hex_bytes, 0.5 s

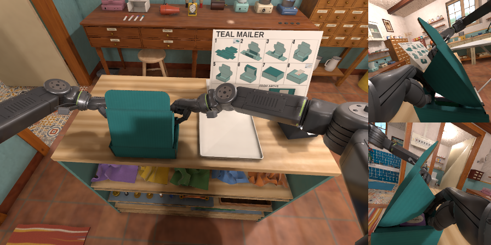R -39 458 384, -51 82 -27, -79 -33 52, 2, tips 0 32 101, 19 45 104, 6 50 105, -9 35 47, -18 35 43. L -217 458 391, 49 82 -29, -82 32 -47, 1, tips 0 -32 101, 19 -43 104, 6 -49 104, -9 -35 47, -18 -35 43. Base. Head 0 50. Camera 1379, 0 77 64, 100 0 0

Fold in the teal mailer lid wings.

802803802800800800BD38547CF81980083980980081F7FF8047EA8637FD7F28457FF8047FF800800800BAB85C82B8167FD7AE80C7F47E780C80281484E7FD812845800800800800800
